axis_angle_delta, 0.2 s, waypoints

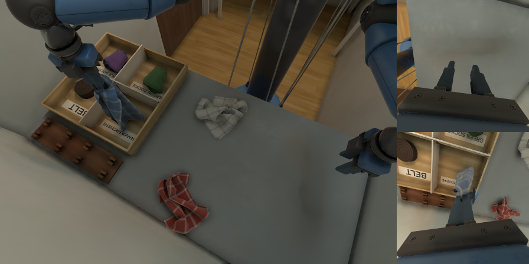R 524 -384 278, 2 0 -100, -44 90 -1, 2. L 371 312 186, 0 0 -100, 100 3 0, 36. Base. Camera 665 47 731, -31 -22 -93, -49 87 -4

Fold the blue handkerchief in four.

right position: 0.1 0.5 0.0; rotation: 0.00 0.00 1.00 5.0; gripper: 0.1
base: 0.0 0.0 0.0
